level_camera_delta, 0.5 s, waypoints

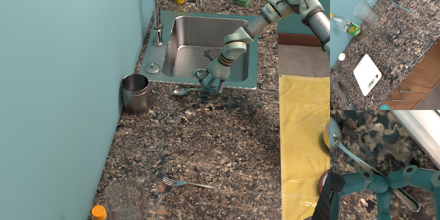R 128 1254 1355, -42 91 -4, 90 42 9, 3, tips 0 -5 131, 12 5 133, -10 4 133. L 461 944 635, -80 50 33, 49 23 84, 142, tips 0 82 147, 71 -41 147, -71 -41 147. Camera 2196, -2 71 70, 100 3 0

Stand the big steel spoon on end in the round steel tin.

R500489499500500500497t500504497i489495493m512496492 L500501500
